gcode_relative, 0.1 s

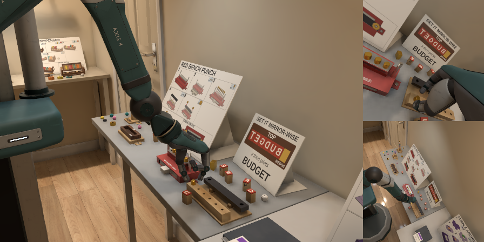R 212 494 51, 0 0 -100, 32 95 0, 10, tips 15 29 124, 15 65 126, 7 43 74. Base. Camera 897 98 474, -84 45 -32, 48 88 -3

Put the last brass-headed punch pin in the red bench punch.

G91 G1 X0.1 Y0.2 Z-2.8 A0.1 B0.2 C0.2 S10.7
